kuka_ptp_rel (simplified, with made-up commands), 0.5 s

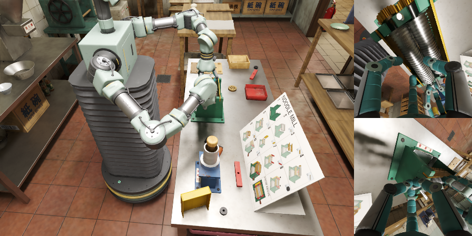R joints 62 44 -54 106 -116 93 124, 501 -126 148, 8 58 -81, 12 80 59, 2, tips 0 -7 147, 9 2 147, -11 1 147. L joints 95 17 -92 95 -116 101 47, 493 1 166, 1 -10 -100, 100 0 1, 50, tips 0 33 146, 28 -17 145, -30 -17 147. Torso joints 368. Base. Camera 448 -985 853, -8 72 -69, 100 9 -3

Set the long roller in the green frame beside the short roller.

R: PTP_REL {A1 -0.46, A2 0.04, A3 -0.09, A4 0.19, A5 -0.23, A6 -0.42, A7 0.11}
R: GRIP(59.2)
R: SET_thumb({thumb_x 0.0, thumb_y 13.4, thumb_z -16.1})
R: SET_index({index_x -13.8, index_y -9.1, index_z -23.5})
R: SET_middle({middle_x 13.4, middle_y -8.5, middle_z -22.7})
L: PTP_REL {A1 1.05, A2 0.27, A3 0.42, A4 0.32, A5 0.66, A6 0.77, A7 -0.27}
L: GRIP(67.6)
L: SET_thumb({thumb_x 0.0, thumb_y 2.4, thumb_z 0.5})
L: SET_index({index_x 5.7, index_y -1.4, index_z 0.6})
L: SET_middle({middle_x -1.3, middle_y -1.1, middle_z 0.2})
